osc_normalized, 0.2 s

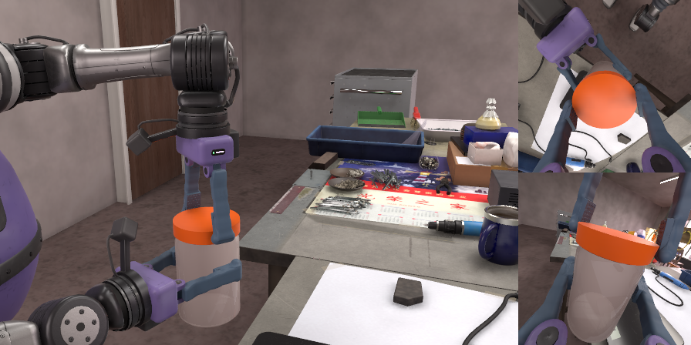R 494 88 930, 34 94 0, 94 -34 0, 85. L 495 91 991, 0 0 -100, -77 64 0, 89. Camera 774 -462 1240, -33 90 -28, 94 34 0

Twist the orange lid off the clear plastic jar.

[0.000, 0.000, 0.000, 0.000, 0.000, 0.000, -0.52, 0.002, -0.005, 0.000, -0.003, -0.003, 0.619, -0.60]
